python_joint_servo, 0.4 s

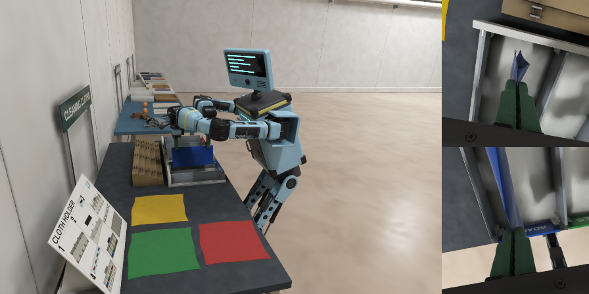R joints 119 9 -88 104 -83 91 -86, 387 32 194, 0 0 -100, 1 -100 0, 2. L joints 114 8 -83 65 89 -97 57, 576 32 194, 0 0 -100, 1 -100 0, 2. Torso joints 446. Base. Camera 718 1519 743, -25 -91 -34, -97 25 4
right.servo_j([2.077, 0.165, -1.539, 1.812, -1.442, 1.590, -1.505])
right.gripper.move(0.002)
left.servo_j([1.988, 0.146, -1.450, 1.135, 1.551, -1.698, 0.998])
left.gripper.move(0.002)
torso.move(0.446)
base.move(0.000, 0.000, 0.000)

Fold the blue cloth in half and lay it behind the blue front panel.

right.servo_j([2.060, 0.121, -1.555, 1.802, -1.463, 1.572, -1.474])
right.gripper.move(0.003)
left.servo_j([1.963, 0.208, -1.452, 1.226, 1.541, -1.686, 1.025])
left.gripper.move(0.003)
